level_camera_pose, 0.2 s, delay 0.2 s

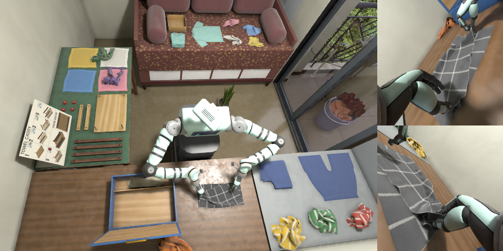R 230 1550 242, 11 97 -21, 46 -24 -86, 0, tips 12 35 104, 22 39 105, 2 38 106. L 478 1530 313, -1 100 -4, 30 4 95, 29, tips 12 -19 105, 17 -60 105, 3 -60 105. Base. Camera 1580, 8 89 45, 100 -9 0
R557887311511597479546476414000t500500500i500500500m500500500 L619882328499600496530504595029t500500500i500500500m500500500 B500500500

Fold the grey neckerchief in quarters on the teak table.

Rt502516493i495491496m502494496 L620890331500600500535500594029i500501500m500499500
